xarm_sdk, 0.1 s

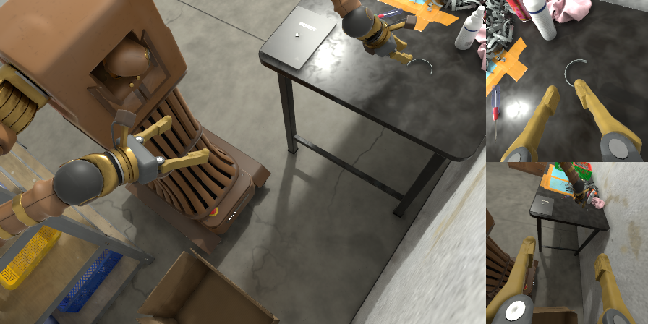R 412 -71 1070, 13 84 -53, 99 -13 3, 100. L 603 524 811, 46 48 -75, 72 -70 0, 28. Camera 791 -197 1681, -37 23 -90, 78 60 -17
right.set_servo_cartesian([412.3, -70.7, 1070.2, 176.3, -57.9, 85.4])
right.set_gripper_position(850)
left.set_servo_cartesian([603.3, 523.6, 810.9, 179.9, -41.5, 45.9])
left.set_gripper_position(239)

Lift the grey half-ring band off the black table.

right.set_servo_cartesian([412.4, -70.6, 1069.9, 176.2, -57.8, 85.5])
left.set_servo_cartesian([611.7, 533.4, 802.1, 180.0, -41.5, 45.9])
left.set_gripper_position(171)
